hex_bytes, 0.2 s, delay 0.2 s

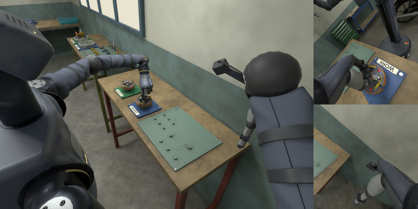R 248 317 305, 0 100 0, 83 0 56, 96, tips 15 -12 123, 21 106 124, 4 106 125, -13 107 122, -28 104 102. L -80 592 880, 1 100 -3, -16 3 99, 18, tips 17 -29 124, 24 -62 126, 6 -61 125, -10 -42 56, -22 -42 51. Base. Camera 672, 0 60 80, 100 0 0

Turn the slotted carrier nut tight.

8008008008008008000008008008008008008008008008008008008008008008007FE8048018117F2986F868198B784181C7898308027B381E80D80080D800800800800800800
